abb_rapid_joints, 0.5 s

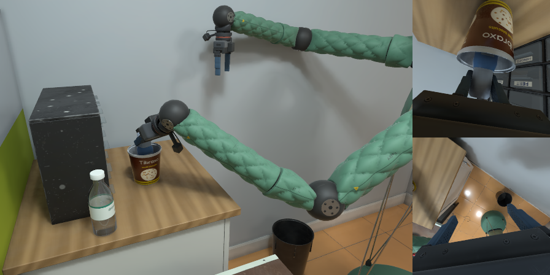R joints 95 15 -81 76 -88 101 -119, 885 61 329, 0 0 -100, 0 -100 0, 110. L joints 40 21 8 80 41 -76 151, 1017 485 146, 75 -30 -59, 37 93 0, 38. Torso joints 742. Camera 480 1258 511, 35 -87 -36, -93 -37 0
T_ROB_R: MoveAbsJ [95.0,15.5,-80.9,75.8,-88.3,101.0,-119.2], vmax, fine, tool0;
T_ROB_R: g_MoveTo 110.0;
T_ROB_L: MoveAbsJ [40.3,21.2,7.6,80.4,41.1,-76.2,150.8], vmax, fine, tool0;
T_ROB_L: g_MoveTo 37.7;
Set_torso [742.1];

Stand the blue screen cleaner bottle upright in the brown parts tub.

T_ROB_R: MoveAbsJ [95.0,15.4,-80.9,75.7,-88.3,101.0,-119.2], vmax, fine, tool0;
T_ROB_L: MoveAbsJ [39.6,20.9,7.7,80.0,41.1,-75.5,150.2], vmax, fine, tool0;
T_ROB_L: g_MoveTo 0.0;
